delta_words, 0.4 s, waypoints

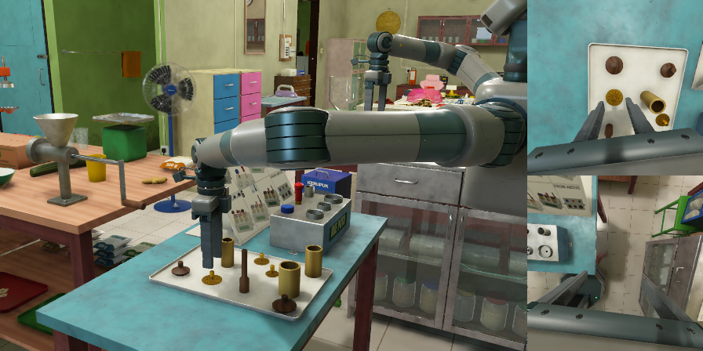R 397 230 1649, 0 100 0, 53 0 85, 128. L -115 487 1030, 1 100 0, 24 0 97, 50. Base. Camera 550, 0 26 97, 100 -2 0

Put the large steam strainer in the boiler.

R right 0 L left 1 down 29 near 1 ccw 1 B500500500
